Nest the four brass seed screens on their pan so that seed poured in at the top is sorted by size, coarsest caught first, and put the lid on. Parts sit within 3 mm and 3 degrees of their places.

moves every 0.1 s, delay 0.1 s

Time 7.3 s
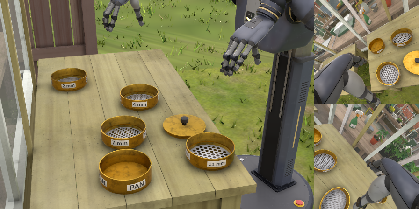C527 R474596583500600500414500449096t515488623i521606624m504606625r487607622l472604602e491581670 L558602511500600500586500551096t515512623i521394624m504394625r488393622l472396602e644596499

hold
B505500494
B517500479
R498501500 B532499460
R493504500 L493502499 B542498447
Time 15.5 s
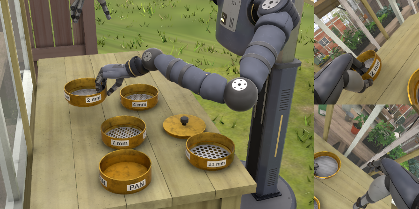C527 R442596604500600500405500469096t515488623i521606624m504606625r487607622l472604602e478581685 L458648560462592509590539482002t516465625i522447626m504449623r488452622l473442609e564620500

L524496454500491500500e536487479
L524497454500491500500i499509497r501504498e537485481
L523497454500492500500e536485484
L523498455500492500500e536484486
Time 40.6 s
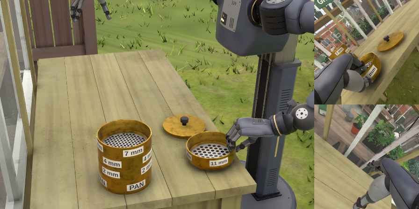C527 R442596604500600500405500469096t515488623i521606624m504606625r487607622l472604602e478581685 L557661504460591511588541477001t516463624i521444625m504450624r488451622l472442609e650572507

L478452490501502500500
L475451489500503500500
L473451488500503500500
L472452487500503501500
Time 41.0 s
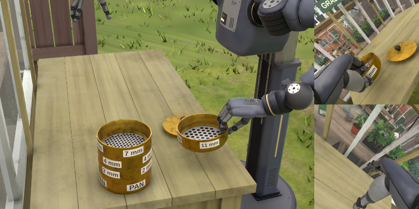C527 R442596604500600500405500469096t515488623i521606624m504606625r487607622l472604602e478581685 L547642499463592513588539473001t516463624i521444625m504450624r488451622l472442609e645560505

L471453486500504501500t498486495
L468457486500504500500e482493490
L460471482499504500500
L453485478499505500500
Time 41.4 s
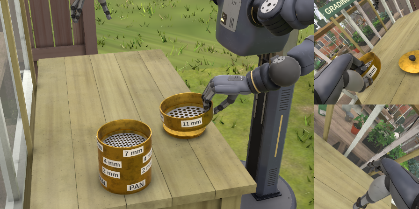C527 R442596604500600500405500469096t515488623i521606624m504606625r487607622l472604602e478581685 L534624493465593515587538468001t516463624i521444625m504450624r488451622l472442609e635556500

L449493477500506500500
L449495478500507500500e460553471
L454496480499506500500e463577476
L459498479499504501500e458588486
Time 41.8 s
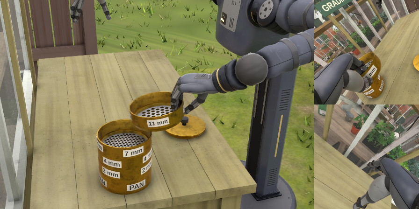C527 R442596604500600500405500469096t515488623i521606624m504606625r487607622l472604602e478581685 L513622484470594518584535460001t516463624i521444625m504450624r488451622l472442609e618579488

L462500481499503501500e451572495
L465503486499503500500
L475504491499503500500
L488500497
